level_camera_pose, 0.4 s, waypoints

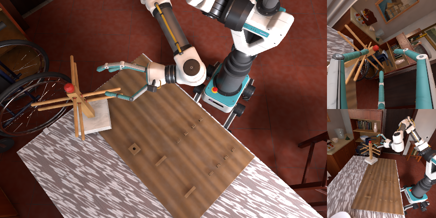R -190 703 390, -98 18 4, -5 -48 87, 90, tips 0 -51 200, 44 26 199, -44 26 200. Base. Camera 1083, 0 93 37, 100 0 0
R452676347402518504495452587090t500500500i500500500m500500500 B500500500

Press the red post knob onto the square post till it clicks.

R456674348402518505495452587090
